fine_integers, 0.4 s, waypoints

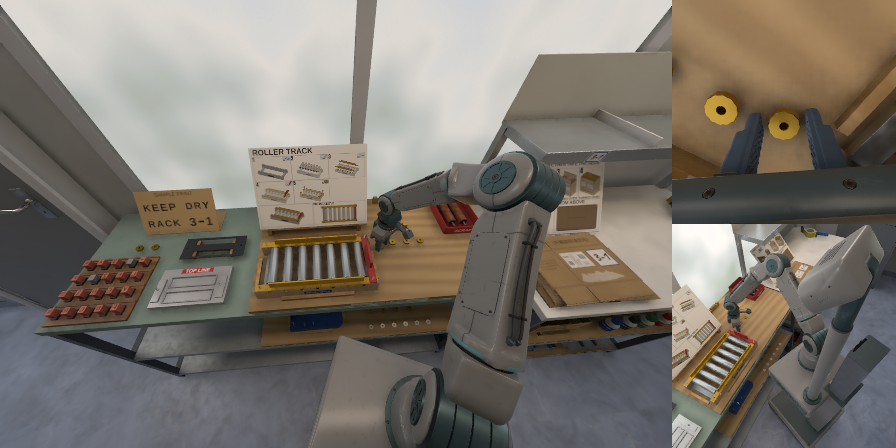R 548 167 33, -1 0 -100, -88 47 1, 36. Base. Head 18 48. Camera -1 174 733, 64 21 -74, 31 -95 0
54812,16707,3304,16215,-26854,-50,3555,0,0,0,3141,8375

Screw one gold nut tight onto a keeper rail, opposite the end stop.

54809,16718,3279,16221,-26854,-48,1855,-1,1,1,3137,8375
